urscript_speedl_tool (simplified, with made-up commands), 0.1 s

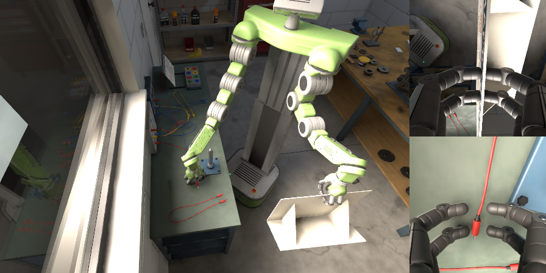R -62 1235 652, 9 100 4, 90 -10 42, 23, tips 19 -19 131, 18 19 131, -18 20 131, -18 -20 131. L 544 964 426, 0 100 -1, 10 -1 -100, 0, tips 18 13 129, 18 -2 129, -18 -2 129, -18 13 130. Base. Camera 1250, -1 78 63, 100 1 0

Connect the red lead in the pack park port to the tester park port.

right: speedl(in_tool([0.004, -0.006, 0.042, 0.00, 0.00, 0.00]), a=5)
right: rq_move(209)
right: set_thumb([0.000, 0.000, 0.000])
right: set_index([0.000, 0.000, 0.000])
right: set_middle([0.000, 0.000, 0.000])
right: set_ring([0.000, 0.000, 0.000])
left: speedl(in_tool([0.000, 0.000, 0.000, 0.00, 0.00, 0.00]), a=5)
left: rq_move(255)
left: set_thumb([0.000, 0.000, 0.000])
left: set_index([0.000, 0.000, 0.000])
left: set_middle([0.000, 0.000, 0.000])
left: set_ring([0.000, 0.000, 0.000])
set_base([0.000, 0.000, 0.00])
